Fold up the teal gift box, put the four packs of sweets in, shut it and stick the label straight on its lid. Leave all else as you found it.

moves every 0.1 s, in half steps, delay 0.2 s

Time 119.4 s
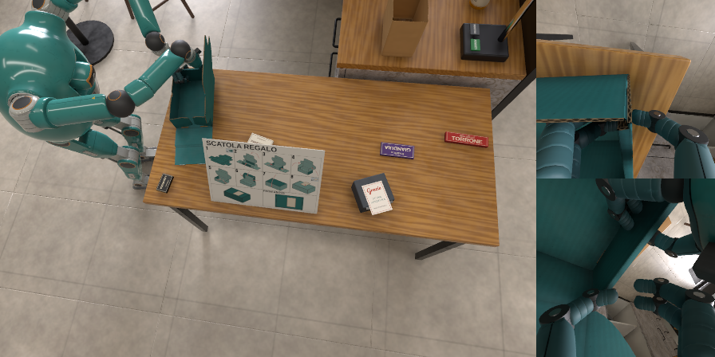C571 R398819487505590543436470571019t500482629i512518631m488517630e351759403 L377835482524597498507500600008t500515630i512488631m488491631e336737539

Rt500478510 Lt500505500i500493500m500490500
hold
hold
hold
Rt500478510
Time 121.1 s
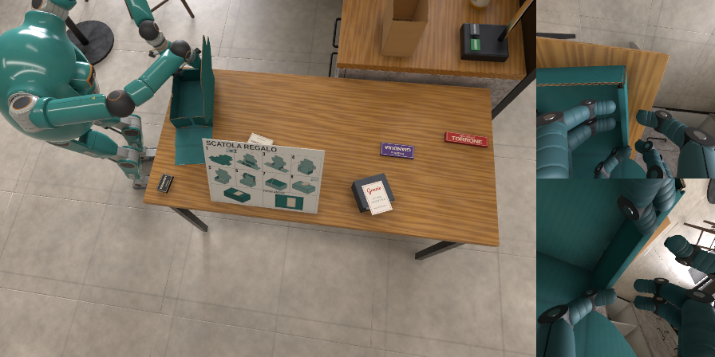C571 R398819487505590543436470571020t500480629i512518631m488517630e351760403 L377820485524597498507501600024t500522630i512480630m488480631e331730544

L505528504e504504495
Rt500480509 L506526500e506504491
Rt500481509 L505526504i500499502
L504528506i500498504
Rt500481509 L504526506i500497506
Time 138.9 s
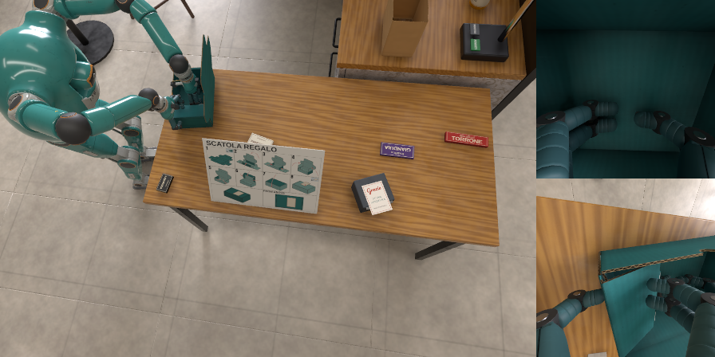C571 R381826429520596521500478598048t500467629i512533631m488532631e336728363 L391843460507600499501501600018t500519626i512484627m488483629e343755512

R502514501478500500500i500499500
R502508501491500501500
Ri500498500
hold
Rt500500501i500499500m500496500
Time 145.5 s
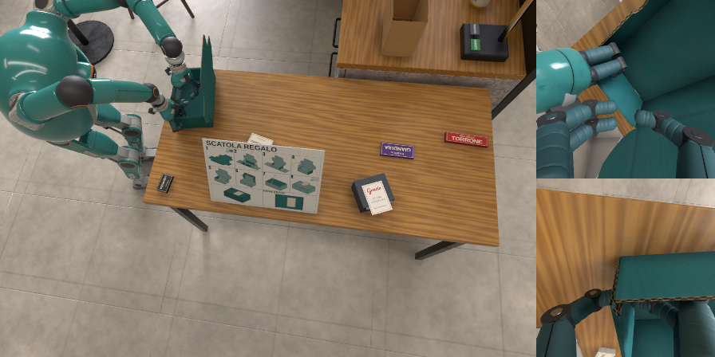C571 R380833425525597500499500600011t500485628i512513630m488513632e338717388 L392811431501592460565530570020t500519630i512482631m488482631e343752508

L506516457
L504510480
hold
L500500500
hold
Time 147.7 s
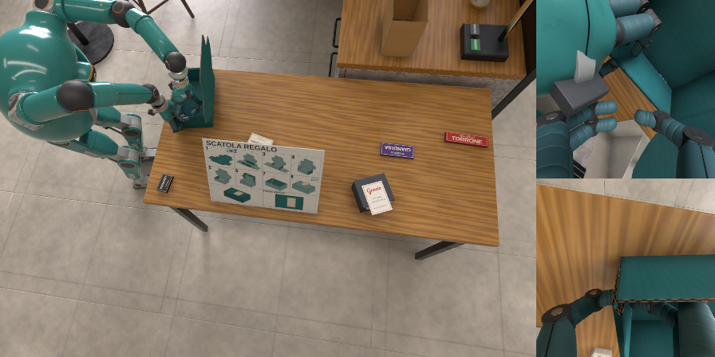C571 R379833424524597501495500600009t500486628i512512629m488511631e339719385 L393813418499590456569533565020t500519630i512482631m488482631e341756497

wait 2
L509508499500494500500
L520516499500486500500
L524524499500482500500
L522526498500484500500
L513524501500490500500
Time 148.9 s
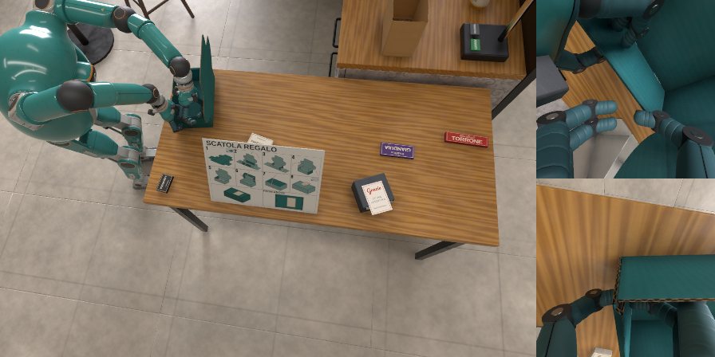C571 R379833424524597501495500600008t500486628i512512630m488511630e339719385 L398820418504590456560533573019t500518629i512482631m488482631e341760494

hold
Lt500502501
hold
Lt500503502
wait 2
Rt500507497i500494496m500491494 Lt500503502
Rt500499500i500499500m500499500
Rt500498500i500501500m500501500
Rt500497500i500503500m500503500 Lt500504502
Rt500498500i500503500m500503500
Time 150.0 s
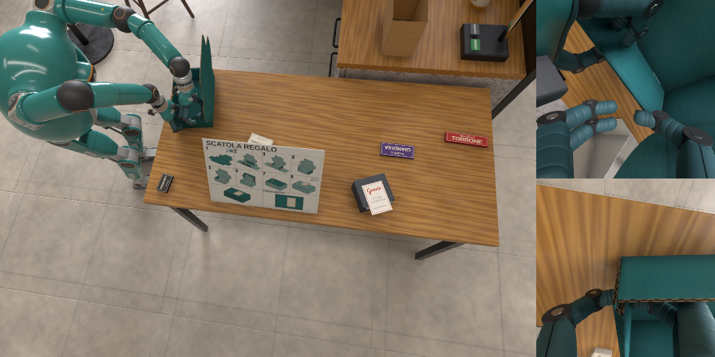C571 R379833424524597501495500600009t500485628i512512630m488511631e339719385 L398820418505590456560532573019t500518629i512482631m488482631e341760494

Lt500504503
R500500500t500499500m500502500
Ri500501500
R502504501
R504510501501500503500e506512491
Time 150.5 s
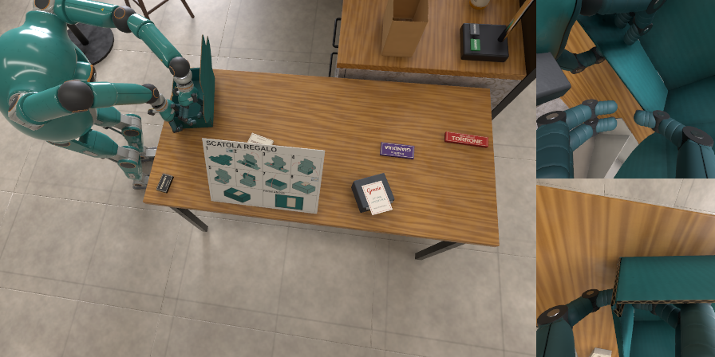C571 R379833424524597501494500600016t500482628i512516630m488515631e339719385 L398820418505590456560532573020t500519629i512482631m488482631e341760494

R504514500500500504500t500501500m500499500e508520484 Lt500504502
R504514500500500504500e510526480
R504512501500500504500
Rt500501500i500499499
hold
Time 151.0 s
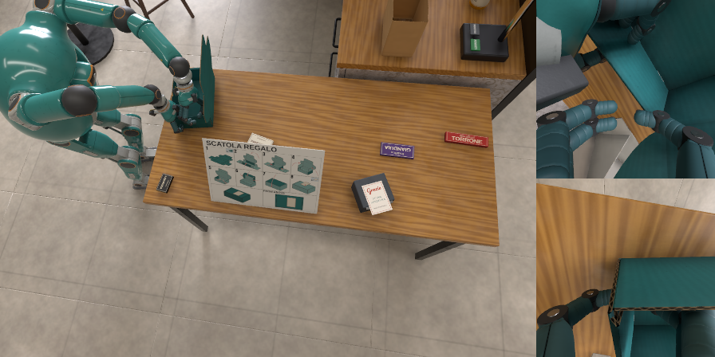C571 R380836424521598501494500600017t500482628i512517630m488515631e341724382 L398820418505590456560532573020t500519629i512482631m488482631e341760494

hold
Rt500503500i500498500m500497499
Rt500509496i500494498m500492496
Rt500515492i500489495m500488493
Rt500515491i500489494m500487492
R500500500t500513493i500488494m500487493 L498502499
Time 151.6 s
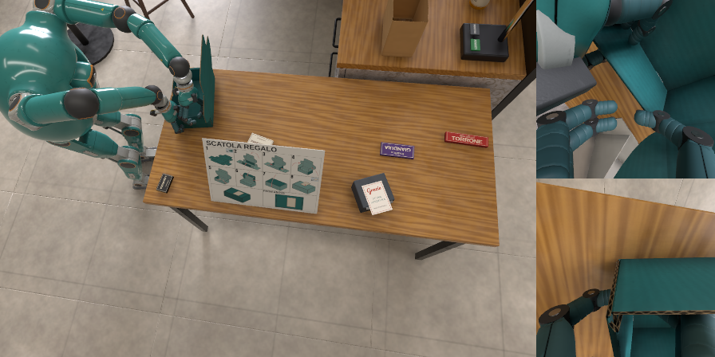C571 R380836424521598502495500600014t500484628i512515629m488514630e341724382 L398820418505590456560532573020t500519629i512482631m488482631e341760494

Rm500487493 L499498497
Rt500512494i500488494 L499494497
Rt500513494i500488494m500487493 L498490499
Rt500513493i500487493m500486492 L500490500t500499500
L500494500t500497499
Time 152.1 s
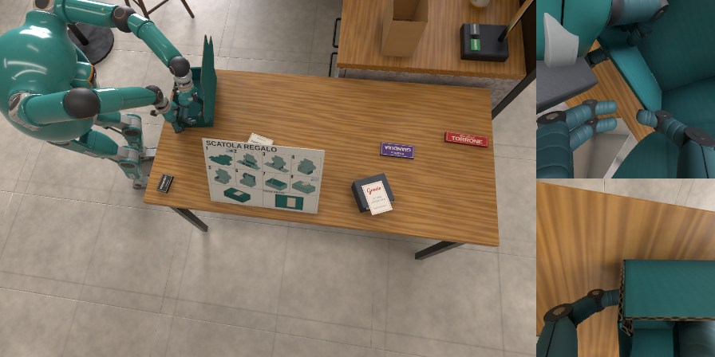C571 R380836424520598502495500600006t500488627i512512629m488511630e341724382 L398819418505590457560532573023t500522631i512482631m488482631e341759494

Lt500497498
hold
hold
hold
hold
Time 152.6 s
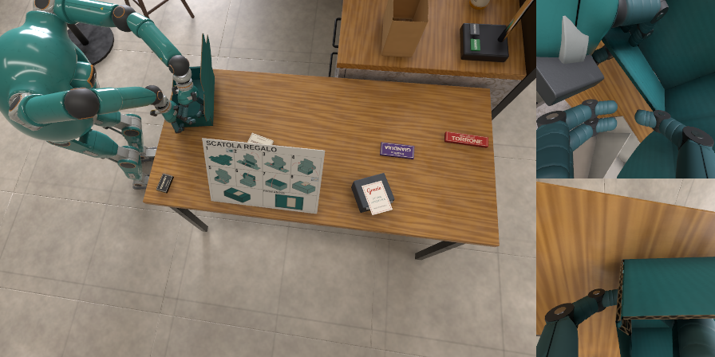C571 R380836424521598502495500600004t500489627i512511629m488510630e341724382 L398817418504590456560533573020t500520630i512482631m488482631e341759494

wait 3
L502506507500498500500
L502512512500496500500
L502518512
L502522507
Rt500513493i500488493m500485491 L501524503
L499528502t500502502
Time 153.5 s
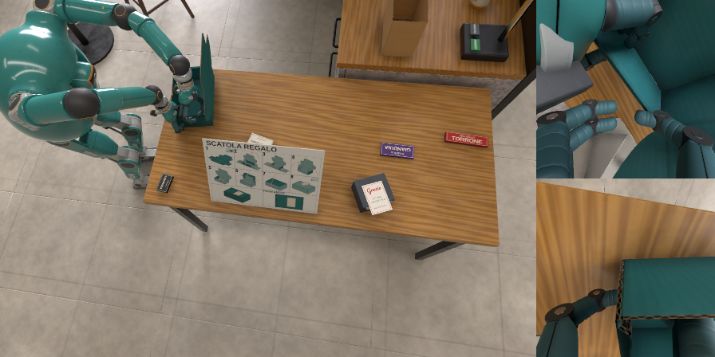C571 R380836424521598501495500600004t500489627i512511629m488510630e341724382 L399820420505590456559533574020t500519629i512482631m488482631e341759496

L497532501t500504504
L496534500t500506506
Lt500508508
Lt500510509
Lt500512511
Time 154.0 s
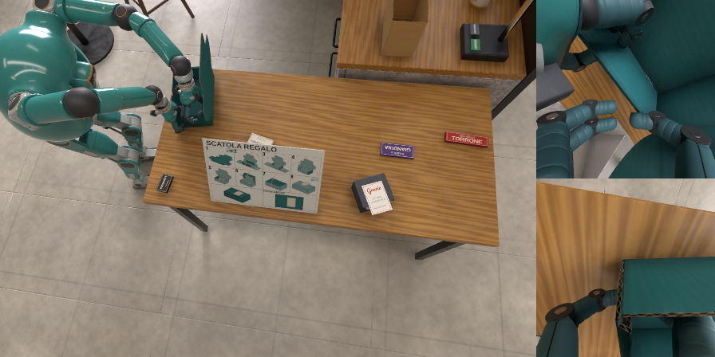C571 R380836424521598501495500600004t500489628i512511630m488510631e341724382 L400822421507590456559532574013t500512623i512482631m488482631e342761497

Lt500514511
Rt500511494i500489493m500487492 Lt500516512
Rt500508496i500492495m500490494 Lt500517513
Rt500505498i500494496m500492495 Lt500518513
Rt500503499i500496497m500494496 Lt500519513
Rt500502500i500497498m500495497 Lt500520513
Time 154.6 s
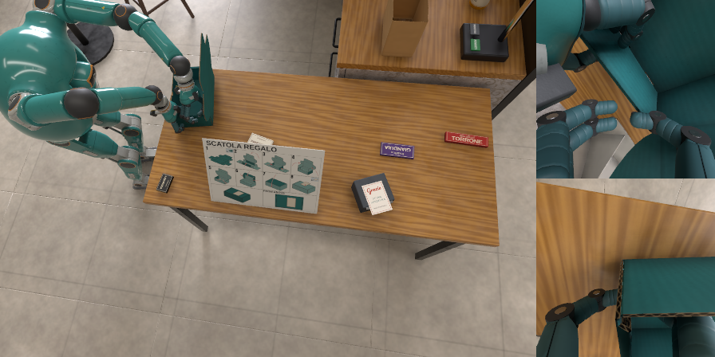C571 R380836424521598501494500600004t500489628i512511630m488510631e341724382 L399821421507590457559531575015t500514625i512482631m488482631e342760497

Rt500501500i500498498 Lt500521513
Rt500501500m500496497 Lt500521512
Lt500521512
Rt500501500i500499499m500497498 Lt500521511
Lt500522511
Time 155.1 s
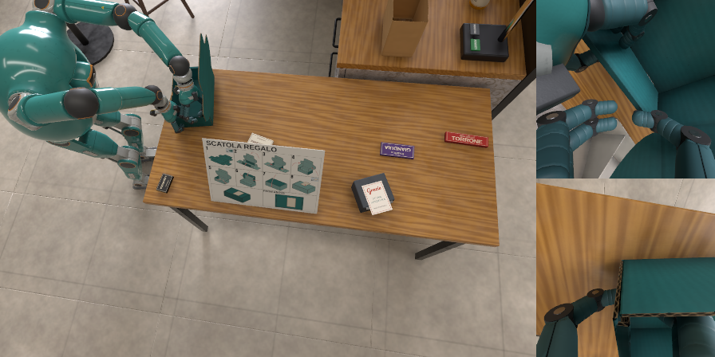C571 R380836425521598502494500600006t500487629i512511629m488510631e341724382 L399821421507590457559531575017t500517628i512482631m488482631e342760497

Lt500522511
Rt500501500m500498499 Lt500523511
Ri500499500m500499500
Rt500499500i500501500m500501500 Lt500523511
Rt500498500i500502500m500502500 Lt500524511
Rt500496500i500504500m500503500
Rt500495500i500505500m500504500 Lt500524510
Rt500494500i500509501m500508500 L501538503
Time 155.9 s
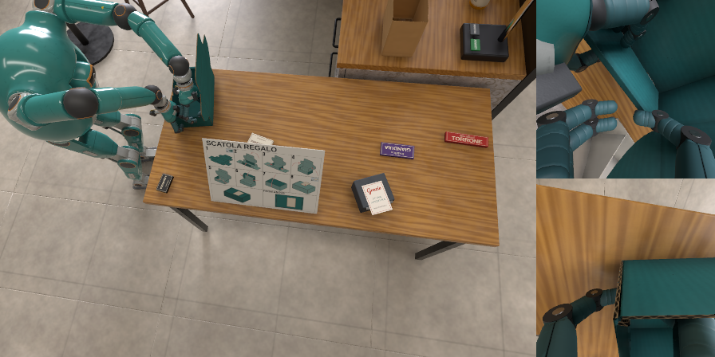C571 R379836424520598501495500600009t500485629i512512630m488512631e341724382 L399821421507590457559531575019t500518629i512482631m488482631e342760497

Ri500509501
Ri500507501
Ri500505500m500502499
hold
Ri500501500 Lt500523509
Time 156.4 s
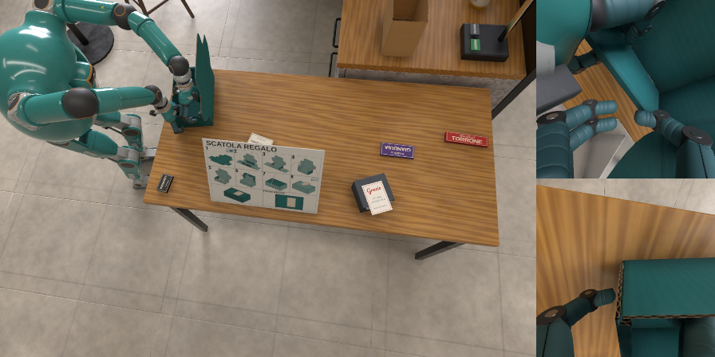C571 R379836424521598501495500600025t500479629i512523631m488520631e341724382 L398821421507590457559531575020t500519629i512482631m488482631e342760497

R504498500
R504482500501498498500i500499500e493492486 Lt500522509
R503464499i500498500e487492467
R503446499500496496500i500498500e480490451
R503436497500496496500i500497500e476486452 Lt500521509
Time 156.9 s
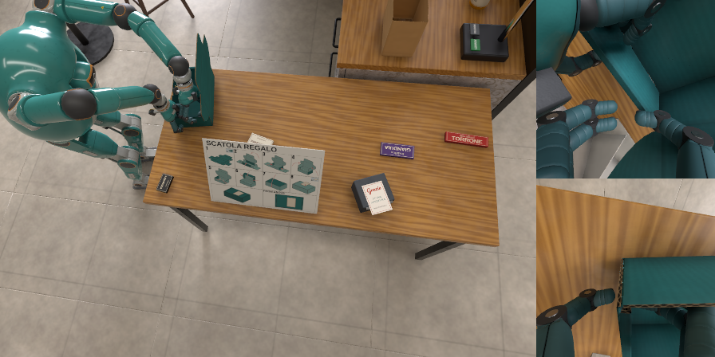C571 R379833424521598502494500600026t500479629i512524631m488520630e340723380 L398821420507590457559531575020t500520628i512482631m488482631e342760497

R502440490e473478464
R505452483500498500500i500498500e474478468 Lt500520509
R505484483e488500471
R506512485
R506528491500500500500
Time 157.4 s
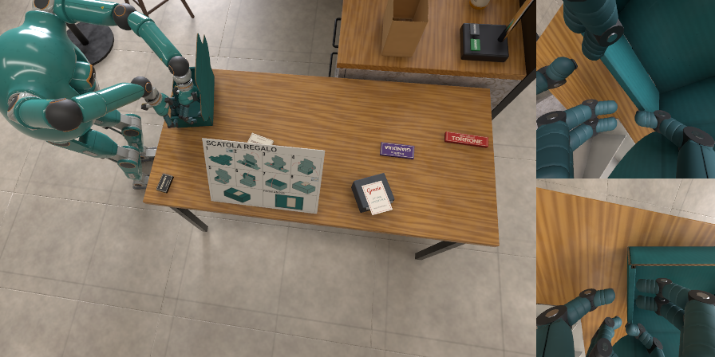C571 R379818422524597502491500600024t500479630i512520630m488520630e334719369 L398821420507590457559531575020t500520628i512482631m488482631e342760497

R505526498e509522493
R503524497e510520497 Lt500519510
R504526495
Ri500503505
hold
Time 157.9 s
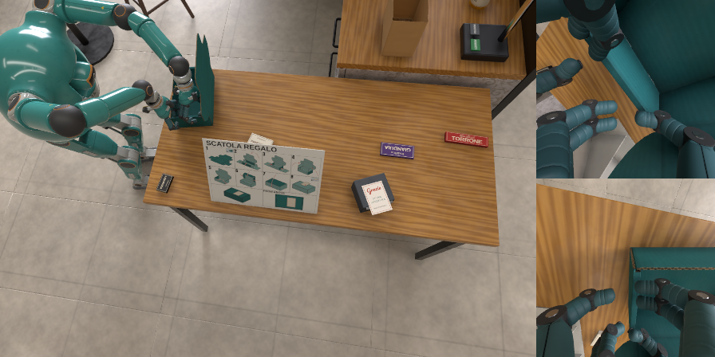C571 R379821421525597503491499600023t500479630i512518626m488520630e335722366 L398821420507590457559531575020t500520627i512482631m488482631e342760497

Ri500504508
Ri500505508 Lt500518510
Ri500506509
Ri500507510
R502518490i500508511 L503530503
R504504491i500509511 L503512503
R503488493i500510510 L503486503t500517510
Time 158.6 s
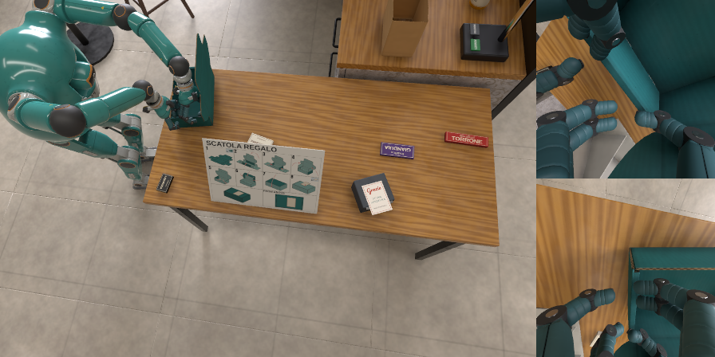C571 R379821421524597504491499600022t500479630i512517627m488520630e335723366 L398821420507590457559531574020t500520627i512482631m488482631e342760497

R504472495i500509509 L505460504
R504462500 L502444501t500508504
R499472502i500498497 L499456502t500499500
Ri500494493 L497486501t500489495
R500504500 Lt500486493
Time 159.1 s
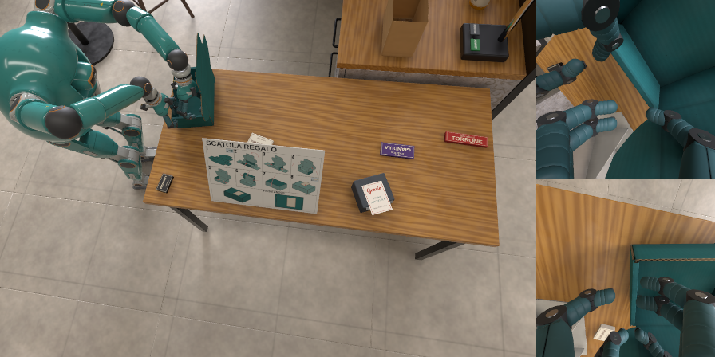C571 R380814420524597503491500600027t500479629i512527638m488520630e333720364 L399811421506590457559532574036t500535637i512482631m488482631e342756498

Lt500488494
Ri500499499
L498504499
L498506499t500499499
R500506500 L498508499
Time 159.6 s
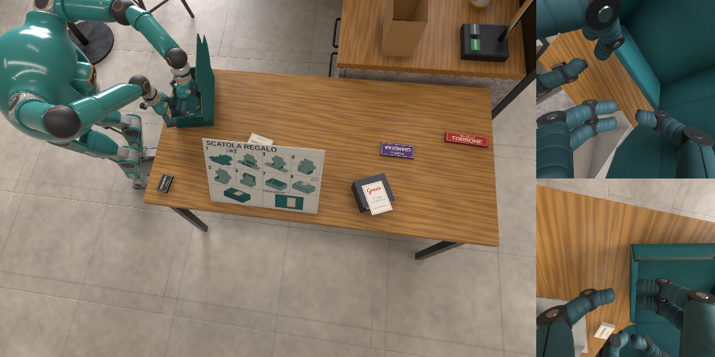C571 R380814420524597502491500600024t500479630i512520631m488520630e332719364 L399811421505590456559533574021t500520630i512482631m488482631e342754498

hold
hold
hold
R495498496499486502500 L495498524505506498500
R490492492496470505500 L486492551510514495500
R483484489495456507500 L481484574516520493500
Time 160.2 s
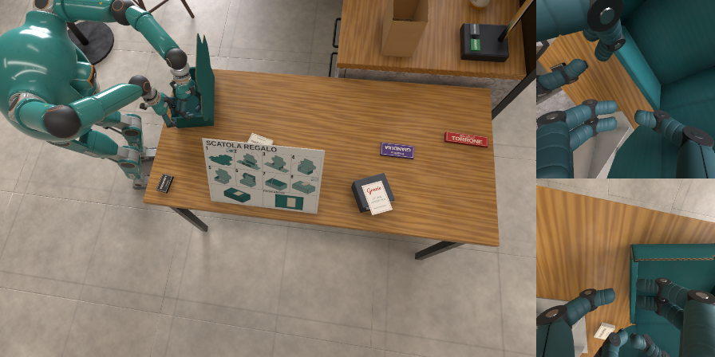C571 R380814420524597502491500600024t500479630i512520631m488520630e332719364 L398811421505590456559532574020t500519629i512482631m488482631e342755498

R478482489493448508500 L476482589520524493500
R479480487493444508500 L473482595523526492500
R481480488493444508500e485498479 L473482595523526492500
R481480488493444508500e486498481 L473482595520526493500
R479480487493444508500e488500482 L470484593519526495500
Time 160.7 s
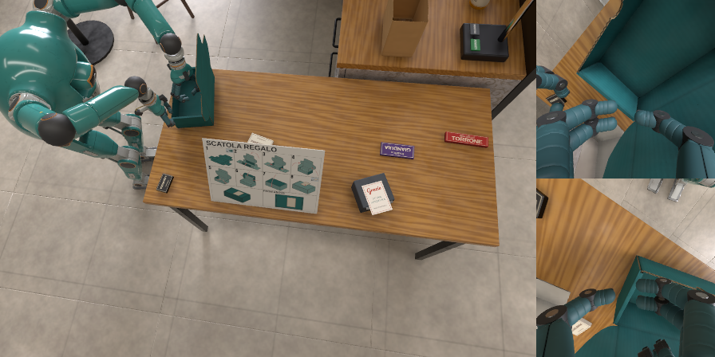C571 R375810417518598506452504588024t500479630i512520631m488520630e329720358 L393807441505595470573517566020t500519629i512482631m488482631e342746515

R479480487493444508500e490504483 L464486591517524496500
R479480487493442508500e489500485 L458484589514524497500
R479482487493442508500 L454492589513524501500
R481476488493444508500 L452488589510526502500
R479480487492444510500 L450492588510524502500
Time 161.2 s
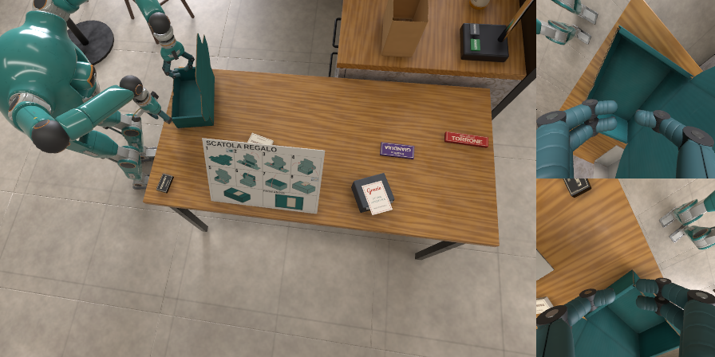C571 R369804414509599505414505551024t500479630i512520631m488520630e325720353 L383803467505599485588503548020t500519629i512482631m488482631e337738536

R481480488493444508500 L450490588510524502500e459484570
R485484490495452507500 L451490586510524502500e454482568
R488488493496464505500 L451490586508524501500
R493494495497480503500 L450492588510524502500
L452490584510524502500
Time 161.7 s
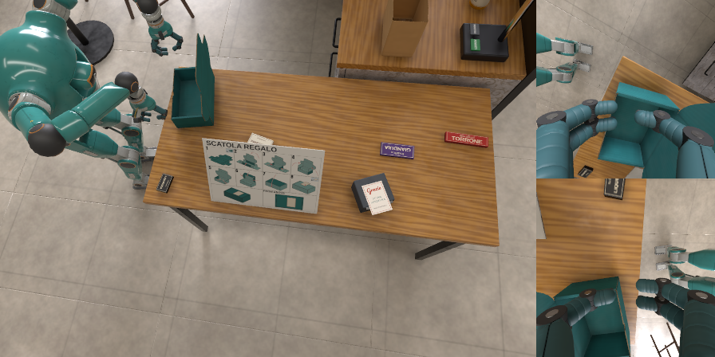C571 R364798411501600501400501502024t500479630i512520631m488520630e323720350 L369800491502600493596500527020t500519629i512482631m488482631e326733556

L459492572507520503500
L469494557506514502500
L484496530504508501500
L494500509
hold
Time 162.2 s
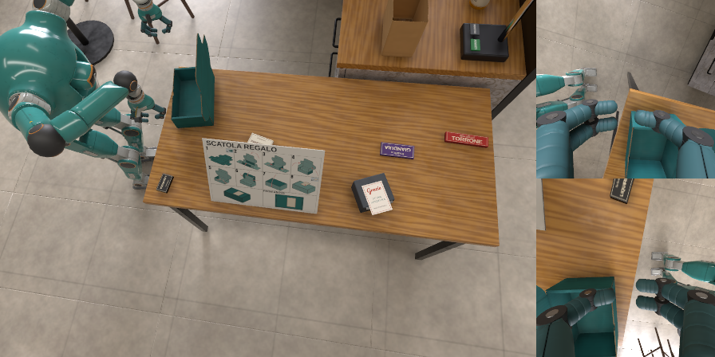C571 R363797410500600500400500493024t500479630i512520631m488520630e323720350 L357797511500600499600500508020t500519629i512482631m488482631e312732571

hold
L500500500
hold
L502498501
R500498500 L502496501
hold
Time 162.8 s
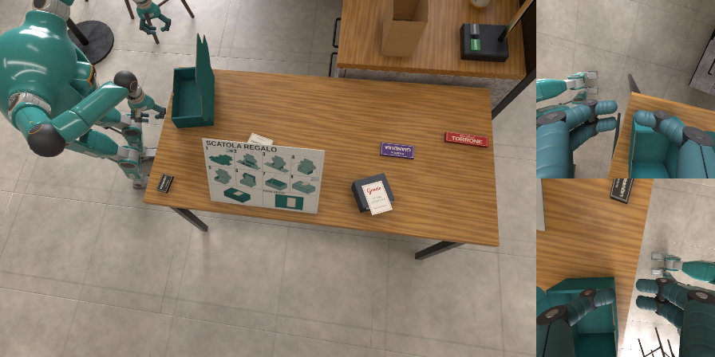C571 R363797410500600500400500494024t500479630i512520631m488520630e323720350 L356797513500600500600500506020t500519629i512482631m488482631e312732572

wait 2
Lt500501501i500499501m500499501
Lt500510510i500490509m500489509
Lt500527517i500470517m500470517
Lt500541515i500455514m500455514
Lt500543506i500460506m500460506
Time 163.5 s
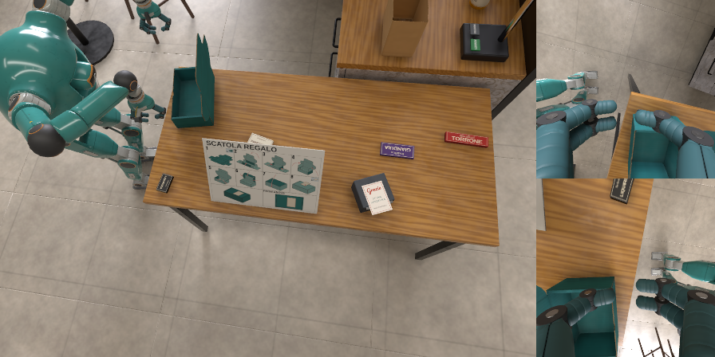C571 R363797410500600500400500494024t500479630i512520631m488520630e323720350 L357797513500600500600500506032t500525636i512476637m488476637e311732572

hold
Lt500515497i500486498m500486498
Li500493499m500493499
hold
Lt500501500
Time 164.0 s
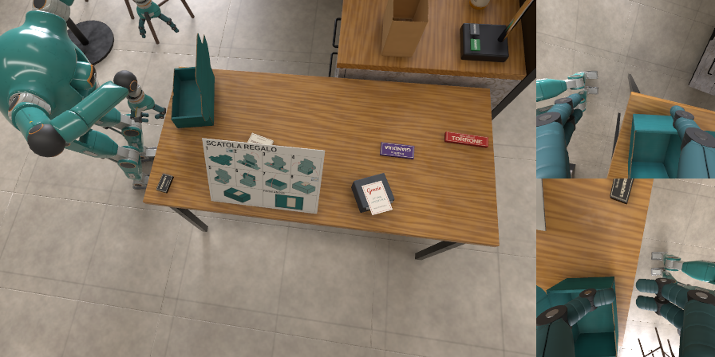C571 R363797410500600500400500494024t500479630i512520631m488520630e323720350 L357797513500600500600500506126t500573646i512430647m488430647e311732572

Rt500499502i500501501m500501502
Rt500490509i500510508m500510509
Rt500474516i500528516m500529517
Rt500457514i500543514m500543514
Rt500461507i500538507m500538507
